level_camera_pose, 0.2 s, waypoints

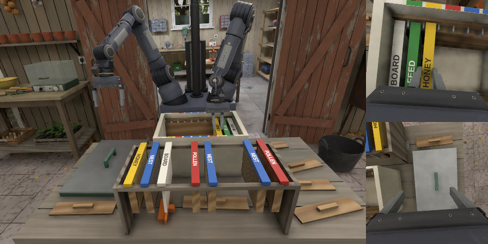R -354 296 859, -1 97 -26, -100 0 4, 110. L 149 451 871, -1 94 -35, -100 0 3, 25. Base. Camera 639, -2 43 90, 100 5 0
R412574465499597474400500504110 L537613468499594465400500503025 B500500500

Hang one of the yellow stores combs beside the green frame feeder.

L537613468499594465400500503000
